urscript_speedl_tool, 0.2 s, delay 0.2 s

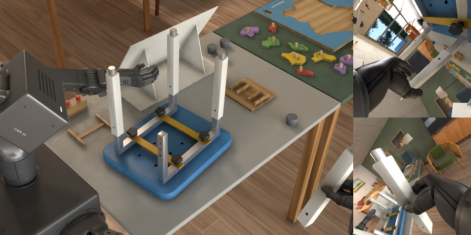R 337 805 703, -61 18 77, 79 13 60, 24, tips 13 17 105, 18 55 105, 3 54 105, -11 53 103, -23 51 92. L -81 963 1332, 61 -3 79, -79 -5 61, 43, tips 12 -11 105, 17 -67 105, 3 -67 105, -10 -67 102, -24 -69 92. Base. Camera 1203, 1 66 75, 100 -1 0

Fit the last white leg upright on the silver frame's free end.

speedl(in_tool([0.007, -0.006, 0.010, 0.00, 0.00, 0.00]), a=5) # right
rq_move(226) # right
set_thumb([0.000, 0.000, 0.000]) # right
set_index([0.000, 0.000, 0.000]) # right
set_middle([0.000, 0.000, 0.000]) # right
set_ring([0.000, 0.000, 0.000]) # right
set_little([0.000, 0.000, 0.000]) # right
speedl(in_tool([0.002, 0.011, -0.002, 0.00, 0.00, 0.00]), a=5) # left
rq_move(118) # left
set_thumb([0.000, 0.000, 0.000]) # left
set_index([0.000, 0.000, 0.000]) # left
set_middle([0.000, 0.000, 0.000]) # left
set_ring([0.000, 0.000, 0.000]) # left
set_little([0.000, 0.000, 0.000]) # left
set_base([-0.007, 0.181, 0.13])
